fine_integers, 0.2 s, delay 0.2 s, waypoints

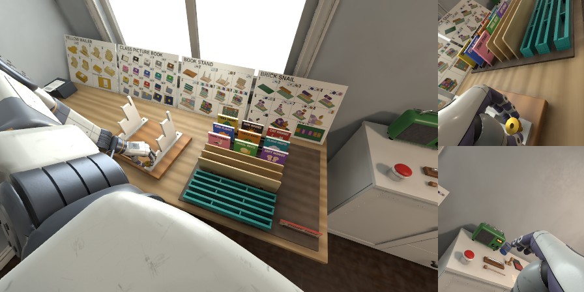R 501 -405 377, 53 0 -85, 85 0 53, 96, tips 15 -12 123, 21 106 124, 4 106 125, -13 107 122, -28 104 102. L 262 559 65, 0 -1 -100, -84 54 -1, 20, tips 15 -28 124, 24 -62 125, 6 -64 125, -10 -43 56, -22 -42 51. Base. Head 37 52. Camera 110 44 749, 49 36 -79, 60 -80 0
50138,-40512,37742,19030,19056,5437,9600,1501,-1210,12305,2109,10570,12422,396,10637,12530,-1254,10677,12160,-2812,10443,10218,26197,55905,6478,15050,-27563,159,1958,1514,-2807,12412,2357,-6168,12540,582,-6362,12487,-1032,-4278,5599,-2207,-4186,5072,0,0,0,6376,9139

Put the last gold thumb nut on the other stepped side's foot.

50139,-40486,37722,18891,18969,5481,9600,1492,-1200,12307,2112,10562,12425,393,10631,12533,-1256,10666,12164,-2812,10435,10223,26181,55985,5869,14943,-27609,10,550,1614,-3990,12116,2294,-5549,12361,615,-5952,12309,-1067,-4226,5582,-2152,-4139,5103,-12,44,4,6288,9124
